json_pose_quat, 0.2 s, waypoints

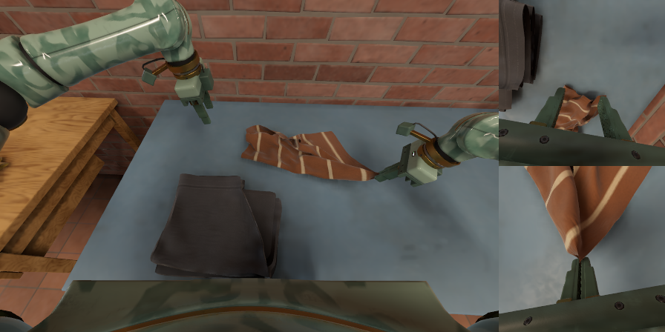R 411 -385 77, 14 23 -96, 83 -56 -1, 2. L 558 121 189, 9 -14 -99, 100 1 9, 51. Base. Head 0 56. Camera 163 0 497, 56 0 -83, 0 -100 0
{"right": {"position": [0.411, -0.385, 0.077], "rotation": [0.069, -0.875, -0.464, -0.117], "gripper": 0.002}, "left": {"position": [0.558, 0.121, 0.189], "rotation": [0.083, 0.704, 0.705, -0.016], "gripper": 0.051}, "base": [0.000, 0.000, 0.000], "head": [0.001, 0.978]}

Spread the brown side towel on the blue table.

{"right": {"position": [0.411, -0.365, 0.077], "rotation": [0.067, -0.877, -0.461, -0.120], "gripper": 0.000}, "left": {"position": [0.559, 0.121, 0.188], "rotation": [0.088, 0.704, 0.705, -0.013]}, "base": [0.000, -0.018, -0.003]}
